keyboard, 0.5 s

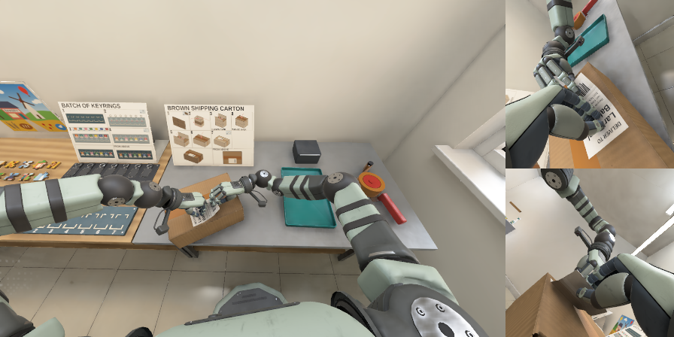R -134 536 289, -75 55 -37, -49 -84 -24, 0, tips 13 34 104, 17 43 106, 4 43 105, -11 43 102. L -188 554 261, -4 100 -3, -86 -5 -52, 3, tips 13 -32 105, 17 -47 105, 3 -48 105, -11 -48 102. Base. Head -8 50. Camera 674, 0 76 64, 100 0 0

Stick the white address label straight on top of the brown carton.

L> f7 s1
